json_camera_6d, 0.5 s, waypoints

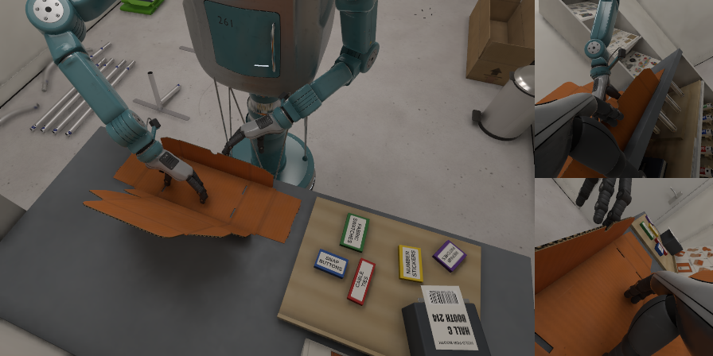R -227 32 842, -1 64 77, 92 31 -25, 96, tips 15 -12 123, 21 106 124, 3 108 125. L -66 -78 880, -36 63 68, 84 -10 53, 96, tips 15 12 123, 21 -106 124, 4 -105 125. Base. Camera 1499, -3 -53 -85
{"right": {"position": [-0.227, 0.032, 0.842], "rotation": [0.397, -0.700, 0.593, 0.918, 0.313, -0.245], "gripper": 0.096, "thumb": [0.015, -0.012, 0.123], "index": [0.021, 0.106, 0.124], "middle": [0.003, 0.108, 0.125]}, "left": {"position": [-0.066, -0.078, 0.880], "rotation": [-0.404, -0.768, 0.497, 0.840, -0.097, 0.534], "gripper": 0.096, "thumb": [0.015, 0.012, 0.123], "index": [0.021, -0.106, 0.124], "middle": [0.004, -0.105, 0.125]}, "base": [0.000, 0.000, 0.000]}

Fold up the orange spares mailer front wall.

{"right": {"position": [-0.227, 0.033, 0.853], "rotation": [0.385, -0.714, 0.585, 0.923, 0.312, -0.227], "gripper": 0.089, "thumb": [0.016, -0.010, 0.124], "index": [0.022, 0.105, 0.124], "middle": [0.009, 0.102, 0.126]}, "left": {"position": [-0.082, -0.034, 0.855], "rotation": [-0.441, -0.753, 0.488, 0.886, -0.277, 0.373], "gripper": 0.096, "thumb": [0.015, 0.012, 0.123], "index": [0.021, -0.106, 0.125], "middle": [0.003, -0.111, 0.124]}, "base": [0.000, 0.000, 0.000]}
